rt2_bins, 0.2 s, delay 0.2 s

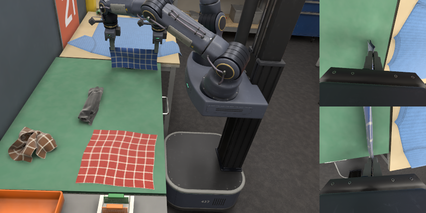R 327 -188 870, 1 -17 -98, 0 -98 17, 3. L 554 -188 869, -1 -17 -99, 0 -99 17, 3. Base. Camera 367 1029 1443, -6 -79 -61, -100 1 7

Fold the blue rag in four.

0 128 136 121 123 129 128 241 128 137 120 123 128 128 244 128 128 128
